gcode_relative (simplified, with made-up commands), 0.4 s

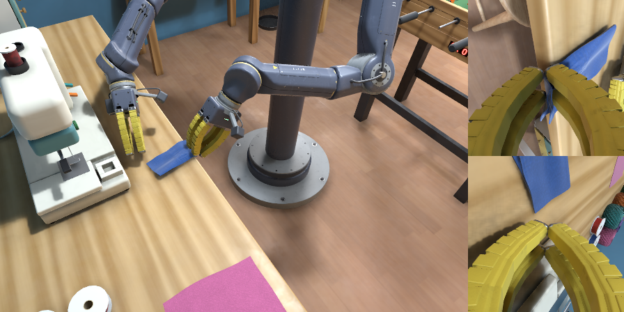R 781 52 795, 42 66 -63, 34 53 78, 0. L 656 133 758, 62 -19 -76, 73 -23 64, 2. Camera 1055 632 1445, -49 -44 -75, -67 74 0

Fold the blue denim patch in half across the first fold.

T1 G91 G1 X2.3 Y0.7 Z-0.4 A0.1 B0.1 C-0.1 S0.0
T2 G91 G1 X2.1 Y-0.7 Z1.5 A0.0 B0.0 C0.0 S0.0
